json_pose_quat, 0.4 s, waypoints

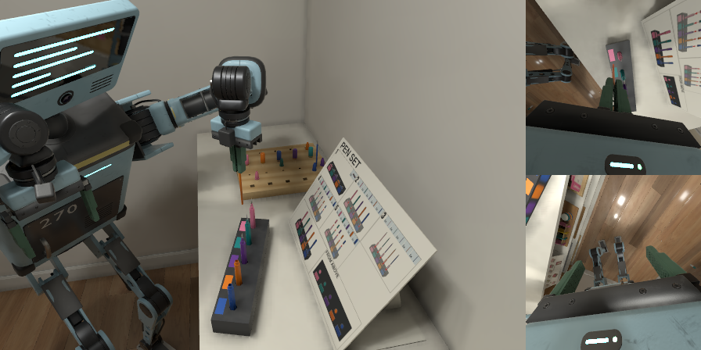R 347 -115 1065, 0 0 -100, 0 -100 0, 110. L 442 267 1046, -1 0 -100, 100 9 -1, 4. Base. Camera 952 -259 1489, -54 65 -54, 79 62 -4
{"right": {"position": [0.347, -0.115, 1.065], "rotation": [0.001, 1.000, 0.000, 0.000], "gripper": 0.110}, "left": {"position": [0.442, 0.267, 1.046], "rotation": [0.003, -0.674, -0.738, 0.002], "gripper": 0.004}, "base": [0.000, 0.000, 0.000]}

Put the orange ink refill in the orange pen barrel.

{"left": {"position": [0.527, 0.152, 1.077], "rotation": [0.001, -0.675, -0.738, 0.002], "gripper": 0.000}}
